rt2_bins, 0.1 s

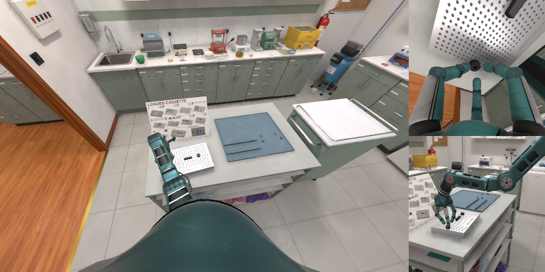R 515 255 81, -18 -6 -98, -92 -33 19, 30, tips 0 -23 152, 20 11 152, -21 12 152. Base. Camera 106 2 840, 63 2 -78, 3 -100 0

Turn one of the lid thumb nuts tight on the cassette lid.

0 128 128 123 128 128 128 204 128 128 128 128 128 128 128 128 128 128 128 128
